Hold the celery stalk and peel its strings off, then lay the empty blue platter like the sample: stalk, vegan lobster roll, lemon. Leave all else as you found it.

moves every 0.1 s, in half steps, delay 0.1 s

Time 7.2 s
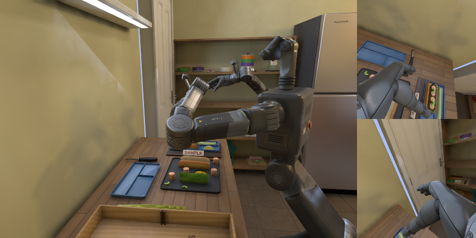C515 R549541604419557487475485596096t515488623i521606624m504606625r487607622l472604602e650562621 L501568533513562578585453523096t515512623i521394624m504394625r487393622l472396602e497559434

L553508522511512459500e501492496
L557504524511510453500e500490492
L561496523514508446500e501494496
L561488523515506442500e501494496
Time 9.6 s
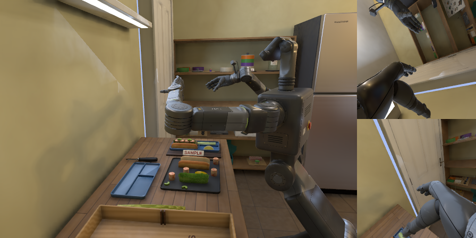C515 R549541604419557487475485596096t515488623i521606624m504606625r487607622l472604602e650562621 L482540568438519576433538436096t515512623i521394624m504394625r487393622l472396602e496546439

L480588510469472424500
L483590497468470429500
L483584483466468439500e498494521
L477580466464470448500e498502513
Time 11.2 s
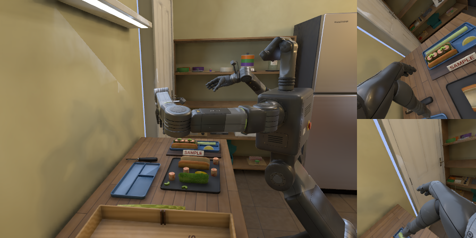C515 R549541604419557487475485596096t515488623i521606624m504606625r487607622l472604602e650562621 L478588535496600494497494400096t515512623i521394624m504394625r487393622l472396602e496550440

L509500484495504493500
L507498493497502496500
hold
hold
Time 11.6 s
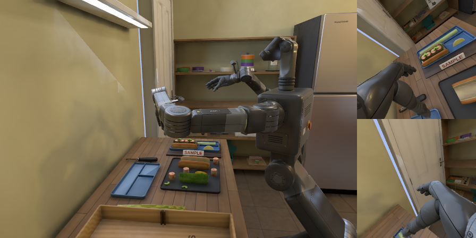C515 R549541604419557487475485596096t515488623i521606624m504606625r487607622l472604602e650562621 L480589532501600491494491401096t515512623i521394624m504394625r487393622l472396602e496551439

L502498498
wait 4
L504496497
hold
hold
hold
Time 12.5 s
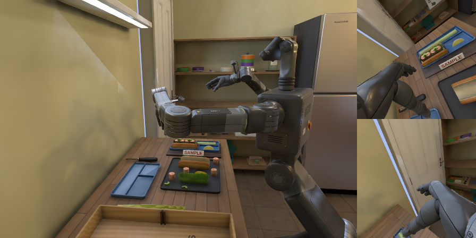C515 R549541604419557487475485596096t515488623i521606624m504606625r487607622l472604602e650562621 L480589532501600491494491401096t515512623i521394624m504394625r487393622l472396602e496551439

L492504500t500496501i500504501m500504500r500505500l500503502
L478514502t500490501i500510501m500510500r500510500l500507504
L454534507t500489501i500512501m500512500r500512500l500509504
L433548511t500487500i500512500m500512500r500512500l501510504
L417560512502500500500t500488500i500511500m500512500r500512500l501508503
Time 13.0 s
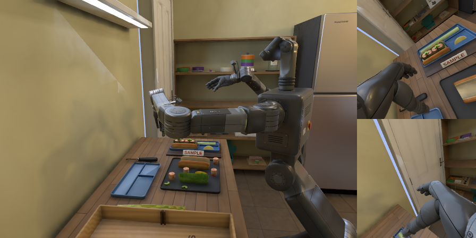C515 R549541604419557487475485596096t515488623i521606624m504606625r487607622l472604602e650562621 L474593533501600491494491401080t515501624i521406626m504405625r488405622l472404607e495553443

L409564513502500500500t500488500i500511500m500512500r500512500l500509502
L411564513t500488500i500511500m500512500r500512500l500509501
L421556511t500495500i500501500m500501500r500505500
L440542507t501485498i500507499m500503499r500504500l500506500
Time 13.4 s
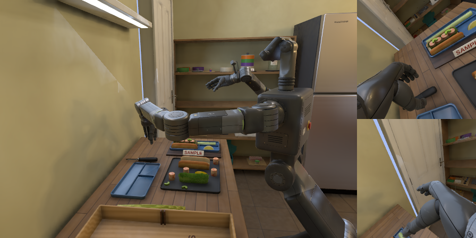C515 R548541604419557487475485596096t515488623i521606624m504606625r487607622l472604602e650562621 L458604536502600491494491401054t515488624i521419626m504419625r488419622l473415609e495558451

L462526505t500499500i500504500m500504500
Lt500495500i500504500m500504500r500502500
L496500499t501484497i500510499m500507499
Lt500502500i500499500m500501500
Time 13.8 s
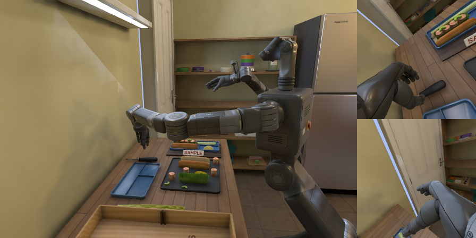C515 R549541604419557487475485596096t515488623i521606624m504606625r487607622l472604602e650562621 L449611537502600491494491401042t515481624i521424625m504423625r488422622l472421609e495561460

Li500497500
L502498500
hold
hold
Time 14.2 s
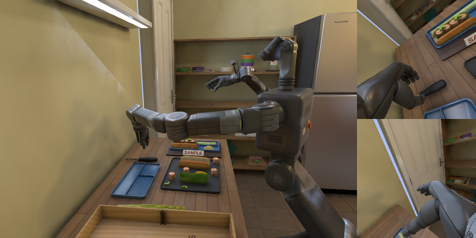C515 R549541604419557487475485596096t515488623i521606624m504606625r487607622l472604602e650562621 L449611537501600491494491401043t515482624i521424625m504424625r488423622l472421609e495561460

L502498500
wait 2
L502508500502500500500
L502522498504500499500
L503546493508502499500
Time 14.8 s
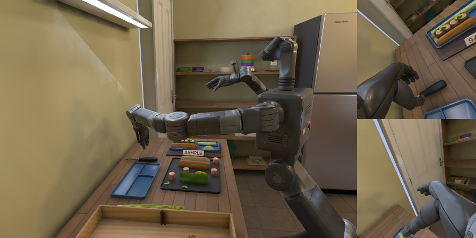C515 R549541604419557487475485596096t515488623i521606624m504606625r487607622l472604602e650562621 L449612537501600492494492401043t515482624i521424625m504424625r488423622l472421609e496561460

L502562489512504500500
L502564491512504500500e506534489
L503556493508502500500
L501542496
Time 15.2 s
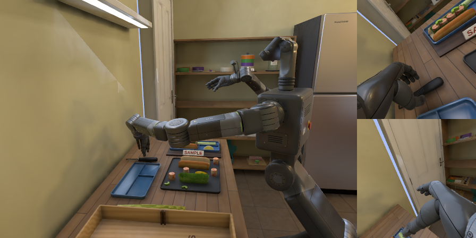C515 R548541604419557487475485596096t515488623i521606624m504606625r487607622l472604602e650562621 L450624537502600499492499400043t515482624i521424625m504424625r488423622l472421609e497569458

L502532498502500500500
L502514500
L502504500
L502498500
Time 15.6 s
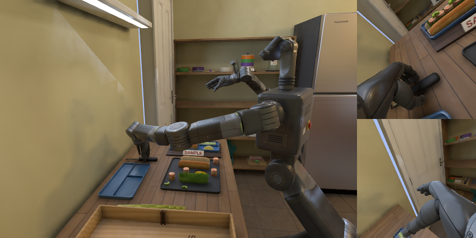C515 R549541604419557487475485596096t515488623i521606624m504606625r487607622l472604602e650562621 L450630536502600500492500400043t515482624i521424625m504424625r488423622l472421609e497571458

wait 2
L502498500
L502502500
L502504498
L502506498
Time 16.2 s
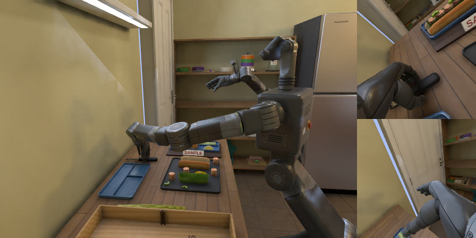C515 R549541604419557487475485596096t515488623i521606624m504606625r487607622l472604602e650562621 L450630536502600500492500400043t515482624i521424625m504424625r488423622l472421609e497572459

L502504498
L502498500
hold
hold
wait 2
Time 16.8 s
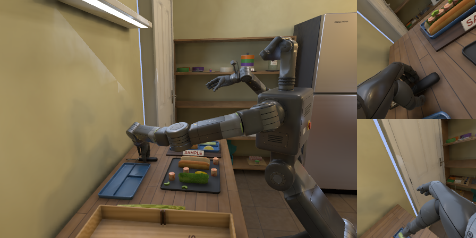C515 R549541604419557487475485596096t515488623i521606624m504606625r487607622l472604602e650562621 L450631536502600500492500400043t515483624i521424625m504424625r488423622l472421609e497572459

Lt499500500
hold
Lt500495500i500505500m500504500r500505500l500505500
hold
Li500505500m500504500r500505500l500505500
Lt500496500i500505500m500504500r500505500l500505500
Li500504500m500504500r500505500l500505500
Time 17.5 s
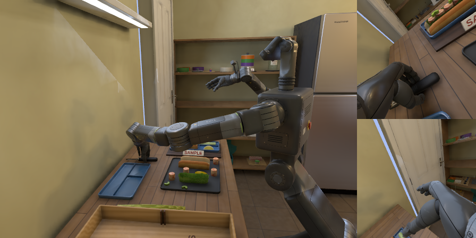C515 R549541604419557487475485596096t515488623i521606624m504606625r487607622l472604602e650562621 L450631536502600500492500400035t515479624i521429625m504428625r488428622l472427609e497572459

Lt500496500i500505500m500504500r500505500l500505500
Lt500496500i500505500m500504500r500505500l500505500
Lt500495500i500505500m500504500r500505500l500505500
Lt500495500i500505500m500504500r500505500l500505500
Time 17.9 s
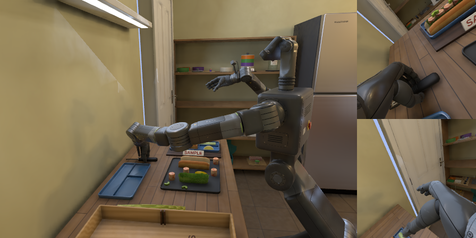C515 R549541604419557487475485596096t515488623i521606624m504606625r487607622l472604602e650562621 L450631536502600500492500400026t515475624i521436625m504434625r488435622l472433609e497572459

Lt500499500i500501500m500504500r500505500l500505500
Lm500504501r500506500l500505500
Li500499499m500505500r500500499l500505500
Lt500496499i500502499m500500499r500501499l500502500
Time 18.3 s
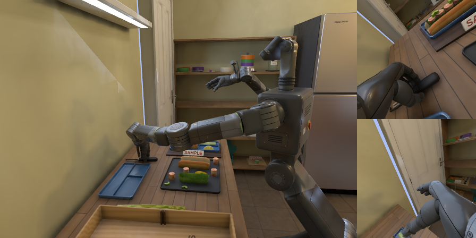C515 R549541604419557487475485596096t515488623i521606624m504606625r487607622l472604602e650562621 L450630537502600500492500400023t516476625i521436625m504439626r487440622l472441609e497572459

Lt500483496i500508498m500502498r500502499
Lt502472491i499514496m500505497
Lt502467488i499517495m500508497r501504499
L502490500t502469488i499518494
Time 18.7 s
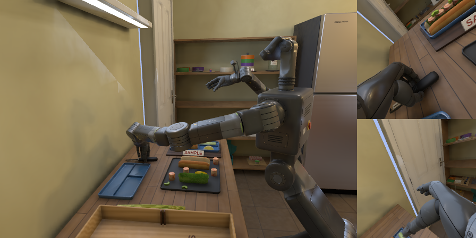C515 R549541604419557487475485596096t515488623i521606624m504606625r487607622l472604602e650562621 L450631536502600500492500400019t516472624i521437625m504438625r487440621l472441609e497572459

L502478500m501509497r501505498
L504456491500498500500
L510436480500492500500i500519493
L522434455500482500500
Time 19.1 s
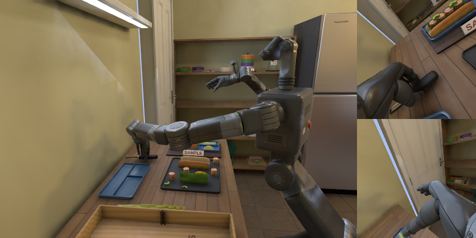C515 R548541604419557487475485596096t515488623i521606624m504606625r487607622l472604602e650562621 L450624535502600500494500400019t517472624i521437626m504438625r488441621l472441609e496569454

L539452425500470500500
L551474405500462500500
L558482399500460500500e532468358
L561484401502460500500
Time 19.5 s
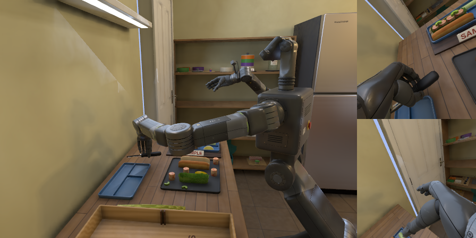C515 R549541604419557487475485595096t515488623i521606624m504606625r487607622l472604602e650562621 L458617518501600500517500401019t517472624i522437626m505438625r488441621l472441609e499564428

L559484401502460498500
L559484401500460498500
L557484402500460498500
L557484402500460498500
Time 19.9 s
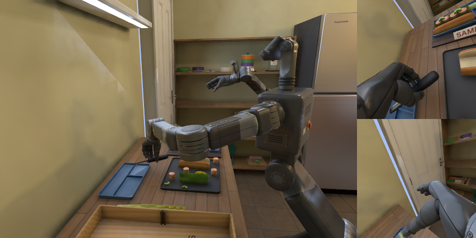C515 R549541604419557487475485596096t515488623i521606624m504606625r487607622l472604602e650562621 L469614498501600501543501410019t517472624i522437626m505438625r488441621l472441609e510558405

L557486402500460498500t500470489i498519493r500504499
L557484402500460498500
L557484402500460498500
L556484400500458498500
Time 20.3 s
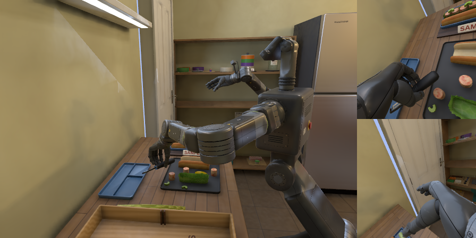C515 R549541604419557487475485595096t515488623i521606624m504606625r487607622l472604602e650562621 L480612478501600502566500425019t516472624i522437626m505438625r488440622l472441609e526551388

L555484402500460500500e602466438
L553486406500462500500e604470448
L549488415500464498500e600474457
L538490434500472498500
